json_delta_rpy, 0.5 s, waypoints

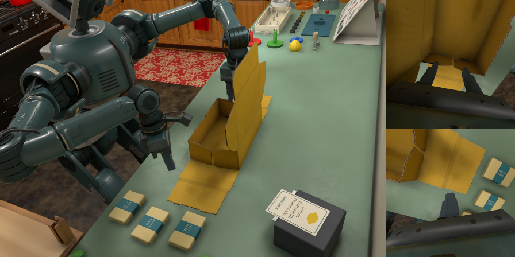R 422 -230 77, 17 0 -99, 55 -83 9, 0. L 501 113 85, 2 -1 -100, -100 -3 -2, 57. Base. Camera 817 -742 675, -41 68 -61, 90 43 -12

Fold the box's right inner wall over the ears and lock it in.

{"right": {"position": {"x": 7.0, "y": -10.0, "z": 0.0}, "rotation": {"roll": 0.7, "pitch": 0.8, "yaw": -4.0}}, "left": {"position": {"x": -3.5, "y": 0.3, "z": -9.6}, "rotation": {"roll": 0.2, "pitch": 1.4, "yaw": -0.3}}, "base": {"forward": 0.5, "left": -0.3, "turn_left": 0.0}}
